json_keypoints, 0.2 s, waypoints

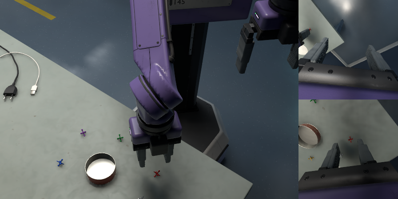R 582 -194 70, -1 0 -100, -8 100 0, 45. L 519 32 264, 0 0 -100, 0 100 0, 94. Camera 962 -253 684, -66 8 -74, 12 99 0
{"right": {"points": [582.6, -193.4, 189.9, 584.1, -226.4, 70.0, 578.9, -161.2, 69.9]}, "left": {"points": [519.0, 31.9, 383.6, 519.1, 89.0, 263.7, 519.2, -25.0, 263.6]}}

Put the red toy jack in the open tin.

{"right": {"points": [586.9, -187.9, 172.7, 589.7, -220.5, 52.7, 584.4, -155.4, 52.7]}, "left": {"points": [518.4, 31.5, 384.1, 518.4, 88.6, 264.1, 518.5, -25.4, 264.1]}}
